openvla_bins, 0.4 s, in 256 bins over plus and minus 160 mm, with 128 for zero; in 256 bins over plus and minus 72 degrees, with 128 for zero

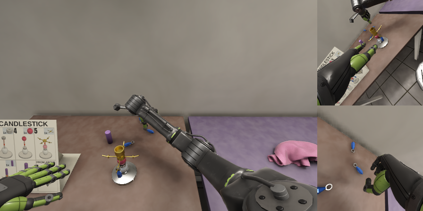R -52 99 785, 14 83 54, 25 -56 79, 16, tips 17 25 106, 17 69 108, 6 43 74, -10 40 66, -21 39 59. L -301 253 361, 0 81 58, -32 55 -77, 47, tips 69 -88 87, 34 -144 96, 6 -155 100, -23 -148 93, -49 -123 83. Base. Camera 623, 0 -82 -58

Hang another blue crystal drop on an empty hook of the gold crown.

134 144 163 132 138 150 43 128 128 128 128 128 128 128 128 128 128 128 128 128 128 128 128 128 128 128 128 128 125 128 128 128 128 128 128 128 128 128 128 128 128 128 128 128 128 128 128
